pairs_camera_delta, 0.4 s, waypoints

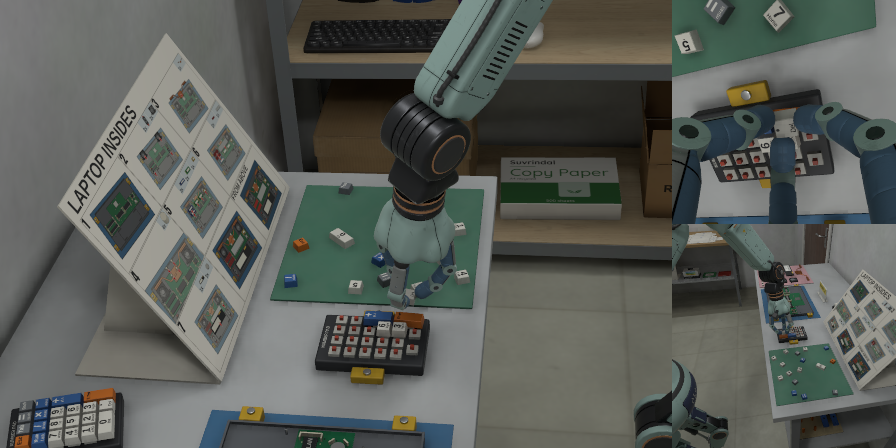R 90 81 1389, -3 70 72, 59 59 -55, 15, tips 0 -16 146, 14 8 146, -14 7 147. Base. Camera 960, -8 -80 -59

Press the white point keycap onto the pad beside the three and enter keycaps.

position x=+7 y=+35 z=-13 rotation rx=+0.7 ry=-1.7 rz=-0.5 grip=-15 thumb thumb_x=+0 thumb_y=+2 thumb_z=-1 index index_x=-3 index_y=-2 index_z=-1 middle middle_x=+3 middle_y=-2 middle_z=-1 | base forward=+0 left=+0 turn_left=+0.0
